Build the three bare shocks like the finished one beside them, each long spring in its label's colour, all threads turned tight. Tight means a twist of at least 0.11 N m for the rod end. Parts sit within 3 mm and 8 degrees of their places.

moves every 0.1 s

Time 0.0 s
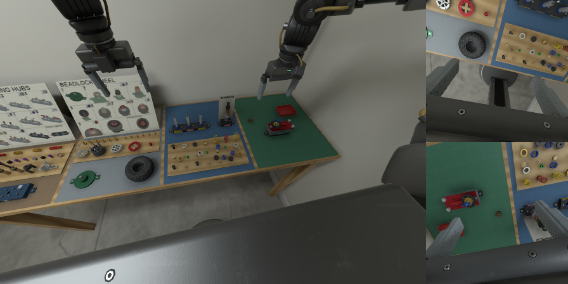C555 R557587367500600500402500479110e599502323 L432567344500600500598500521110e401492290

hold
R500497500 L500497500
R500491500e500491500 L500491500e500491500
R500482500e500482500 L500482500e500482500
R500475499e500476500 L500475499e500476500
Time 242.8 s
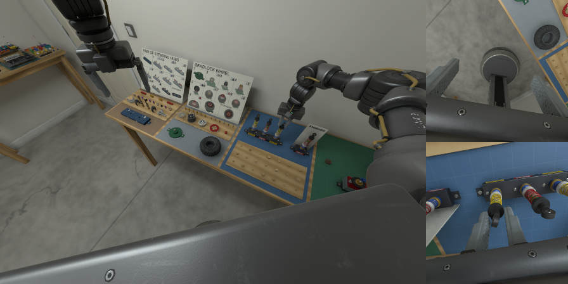C555 R593645382500600500408500538024e613556329 L432567344500600500598500521110e400492291

R500500499500442500500
R500499500500441500500
R500500500500441500500
R500500500500441500500e497488503
R500500500500442500500
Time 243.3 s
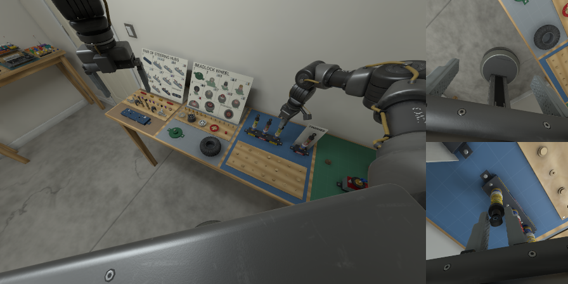C555 R593645381500600500428500431024e612551329 L432567344500600500598500521110e400492291

R500499500500442500500
R499499500500442500500
R500499500500441500500
R500500500500441500500
R500500500500441500500e499497501
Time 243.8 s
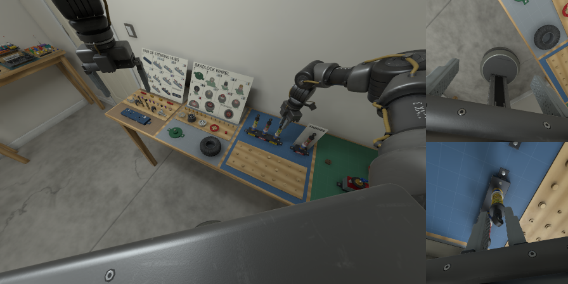C555 R593645381500600500522500403024e611546330 L432567344500600500598500521110e400492291

R500500500500441500500
R500500500500441500500e502503500
R500500500500441500500
R500500499500441500500e502503499
R500499500501441500500
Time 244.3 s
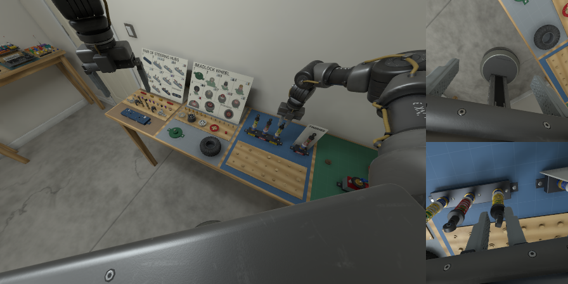C555 R593645381500600500596500471024e611547330 L432567344500600500598500521110e400492291

R500500499500441500500e502500500
R500499500500442500500
R500500500500442500500e500500500
R500500500500441500500e502501500
R500500500500441500500
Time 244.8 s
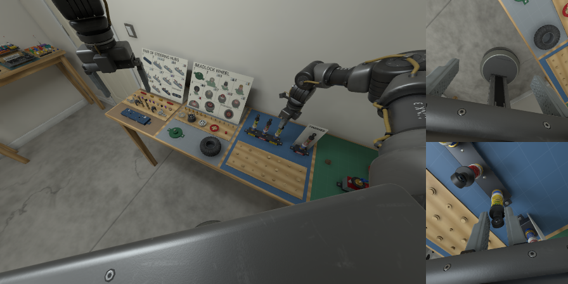C555 R593646381500600500573500568024e611546330 L432567344500600500598500521110e400493291

R500500499500441500500e501500500
R499499500500441500500
R500500500500441500500
R500500500500441500500
R500500500500442500500
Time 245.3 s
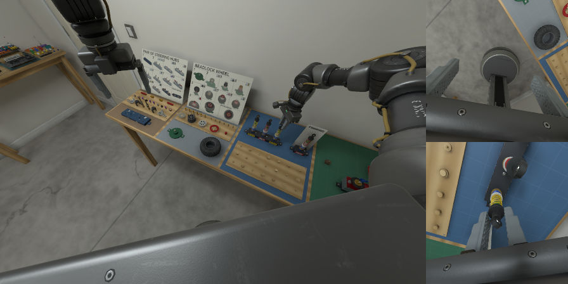C555 R593647381500600500477500597024e610545331 L432568344500600500598500521110e400493291

R499499500500445500500e493488503
R500499499500465500500
R500499499500486500500
hold
hold
R500500500500501500484
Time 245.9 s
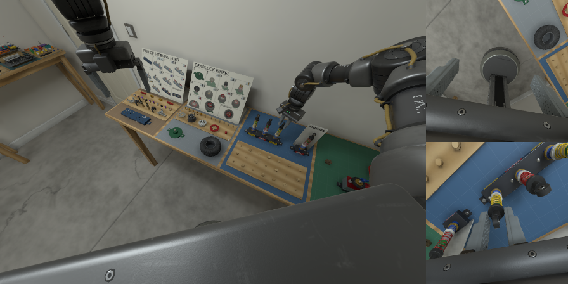C555 R593645381500600500439500579024e608541331 L432567344500600500598500521110e400492291

R500500500
hold
R499500501500500500500
R499500501500504500500
R499500501500523500500
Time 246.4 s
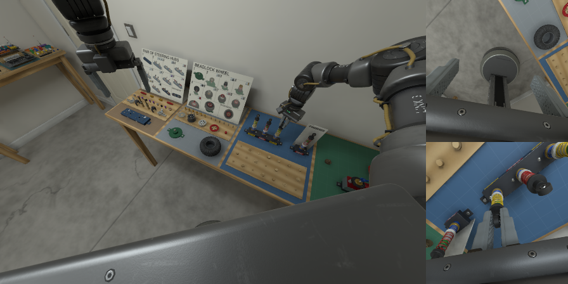C555 R593645381500600500441500581012e608541332 L432567344500600500598500521110e400492291

R499500501500544500500
R499500501500556500500
R499500501501559500500
R499500501501560500500
R499500501501560500500
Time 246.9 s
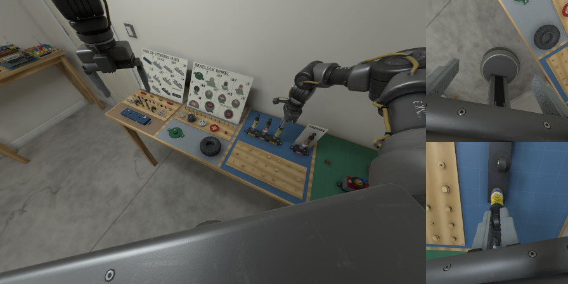C555 R593645381500600500528500596012e610546330 L432567344500600500598500521110e400492291

R499500501500559501500
R499500501500559501500
R499500500501559500500
R499500500501559500500
R499500500500558500500e501506499
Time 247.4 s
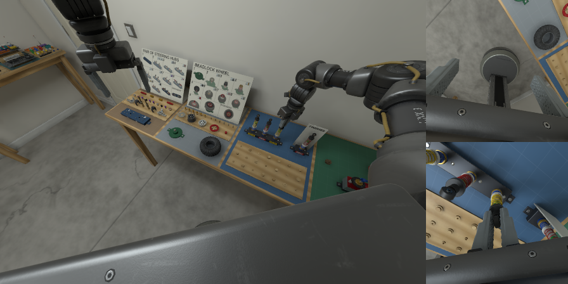C555 R593645381500600500594500533012e613551329 L432567344500600500598500521110e400492291

R498500500500559500500
R498500500500560500500
R498499500500558501500
R498499500500559501500e500500501
R498499500500559500500
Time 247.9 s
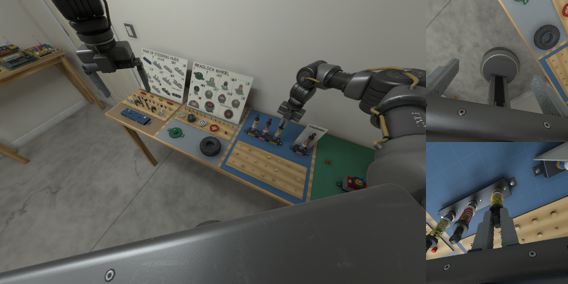C555 R593646381500600500569500427012e613554329 L432567344500600500598500521110e400492291

R498499500500559500500e499499502
R498499500500559500500e500499499
R498499501500558500500e499498499
R498499501500559500500e499500499
R498499501501559500500e500499501
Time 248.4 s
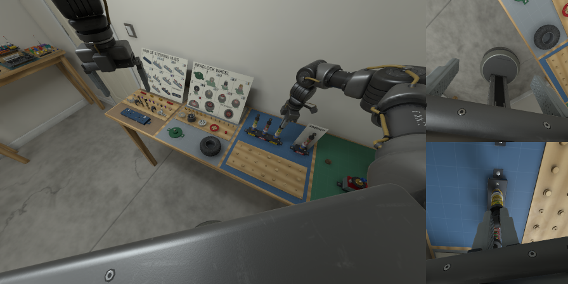C555 R593645381500600499472500404012e613554329 L432567344500600500598500521110e400492291

R498499501501560500500
R498499501501559500500e500498501
R498499501500559501500
R498499501500559501500e500498500
R498499502501559500500
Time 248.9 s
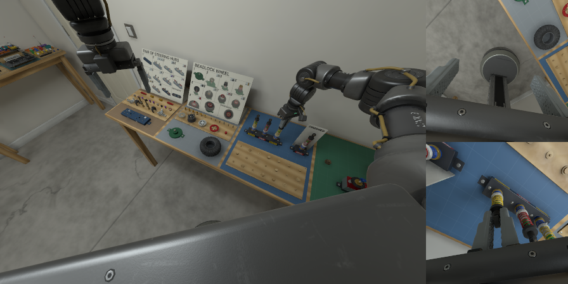C555 R593646381500600499403500476012e613554329 L432568344500600500598500521110e400493291

R498499502501559500500e501503500
R498499502501559500500
R498499502501559500500
R499499502501555501500
R499499501501535501500
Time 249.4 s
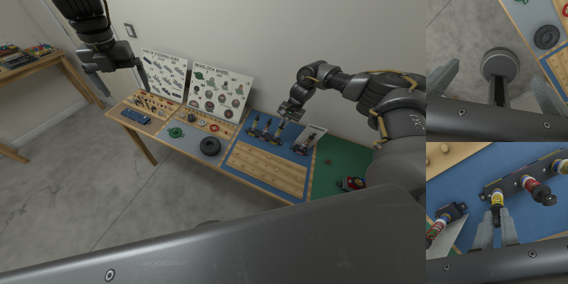C555 R593645381500600499429501571012e613557328 L432567344500600500598500521110e400492291

R499499501501515500500
hold
R499499501500500500500
hold
hold
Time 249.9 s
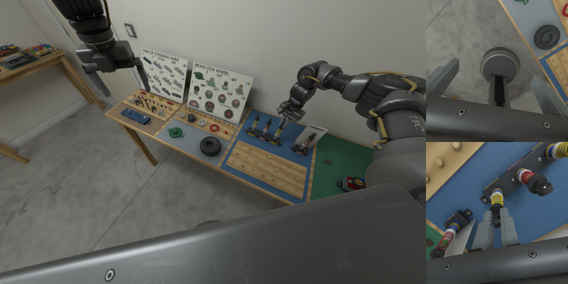C555 R593645381500600499440500580012e613558328 L432567344500600500598500521110e400492291

R499499501500500500512
hold
hold
hold
hold
R500500500
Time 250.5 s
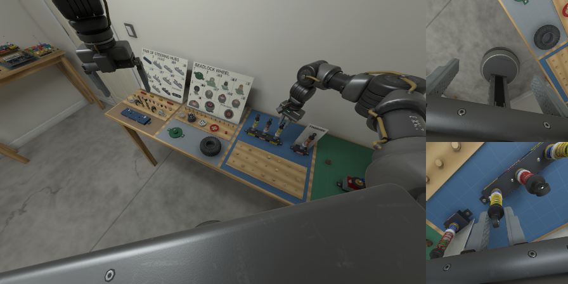C555 R593645381500600499440500580024e613558328 L432567344500600500598500521110e400492291

R500500500500496500500e500496499
R500500500500476500500e500493499
R500499500500455500500
R500499500500444500500
R500500499500441500500
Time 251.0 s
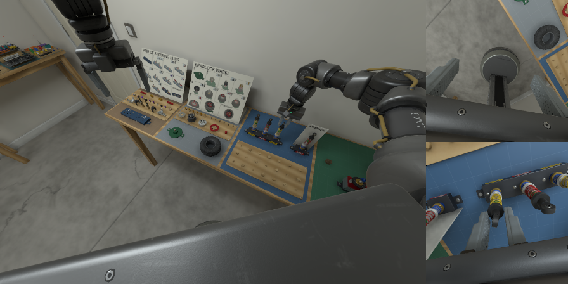C555 R593645382500600500412500548024e613555329 L432567344500600500598500521110e400492291

R500500499500441500500e499491502
R500500500500441500500
R500499500500441500500
R500500499500441500500e499491502
R499500500500441500500
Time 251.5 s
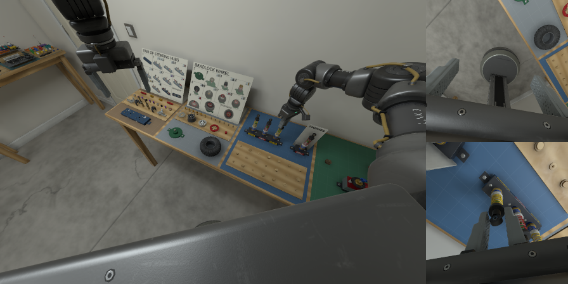C555 R593645381500600500421500439024e612551329 L432567344500600500598500521110e400492291

R500500500500442500500
R500499500500441500500e497489502
R500499500500441500500
R500499500500441500500
R500500500500442500500e499497501
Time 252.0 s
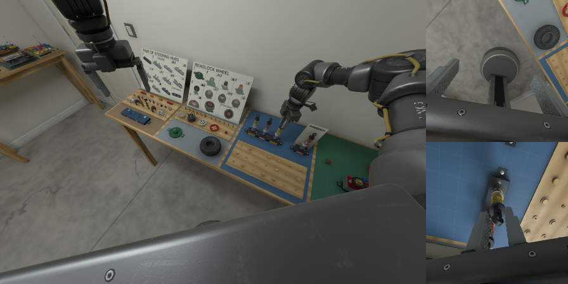C555 R593645381500600500513500401024e611546330 L432567344500600500598500521110e400492291

R500500500500441500500e501502500
R500500500500441500500
R501501499500442500500e502500500
R500499500500441500500e502502500
R500500500500441500500
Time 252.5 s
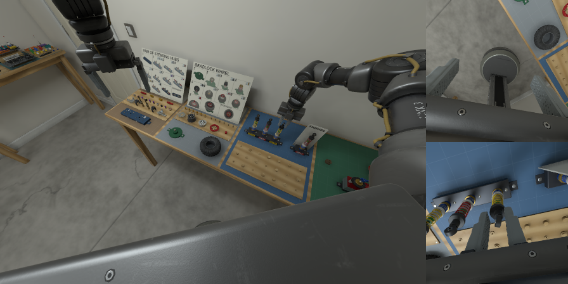C555 R593645381500600500588500452024e611546330 L432567344500600500598500521110e400492291

R500500500500442500500e501500501
R499499500501442500500
R500500499500441500500e502500500
R500500500500440500500e500501500
R500500500500441500500
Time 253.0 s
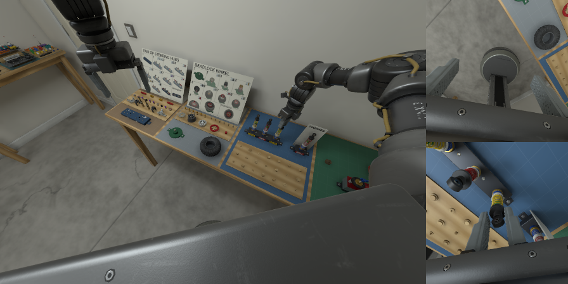C555 R593645381500600500580500561024e611546330 L432567344500600500598500521110e400493291

R500499500500441500500e501500500
R499499500500442500500
R500500499500442500500
R500500500500441500500
R500500500500441500500
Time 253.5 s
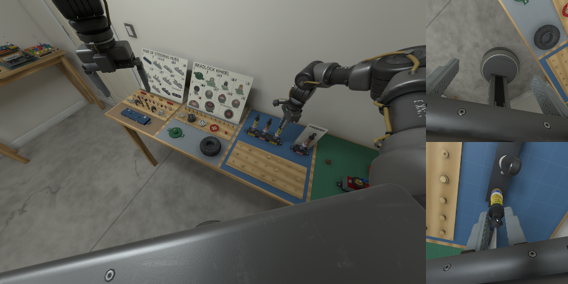C555 R593645381500600500488500599024e610544331 L432567344500600500598500521110e400492291

R499500500500445500500e491486504
R500499500500465500500
R500499499500486500500
hold
R501500500500500500500
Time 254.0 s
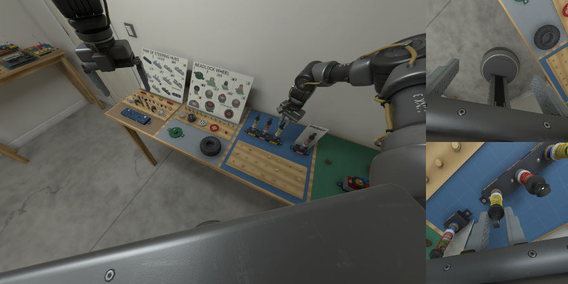C555 R593645381500600500439500579024e608540332 L432567344500600500598500521110e401492291

hold
hold
R499500500500500500484
hold
R500499499
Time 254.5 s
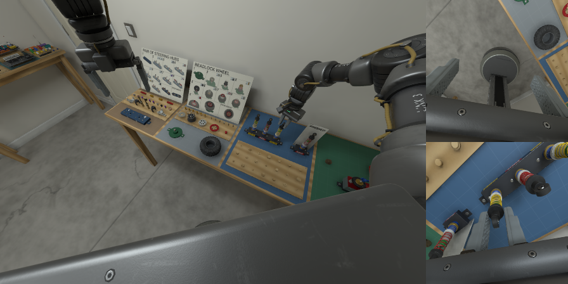C555 R593645381500600500439500579023e608540332 L432567344500600500598500521110e400492291

hold
hold
hold
R499499501500504500500
R499499501500523500500e503509499
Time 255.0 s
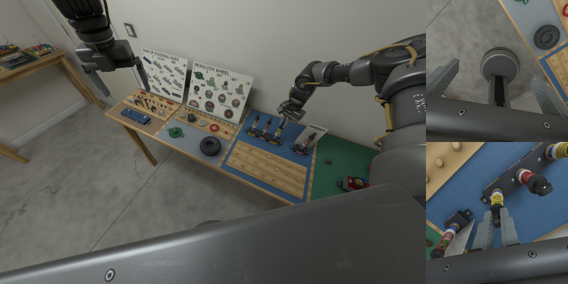C555 R593645381500600500441500580012e608540332 L432567344500600500598500521110e400492291

R499499501500545500500
R499499501501557500500
R499499501501559500500
R499499501501559500500
R499499501500559500500
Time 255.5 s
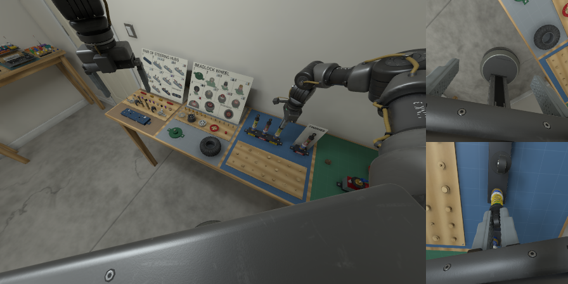C555 R593645381500600500528500596012e611546330 L432567344500600500598500521110e400493291

R499499501500559500500
R499499500501558500500
R499499500501559500500e504506499
R499499500501559500500
R499499500500559500500
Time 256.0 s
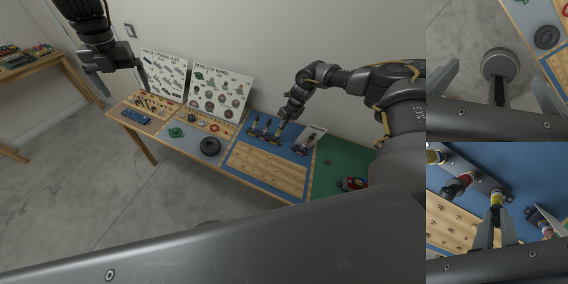C555 R593645381501600500597499524012e612551329 L432567344500600500598500521110e400492291

R498499500500559501500
R498499500500559501500
R498499500500559500500e500506499
R498499500500560500500e499499500
R498499500500559500500
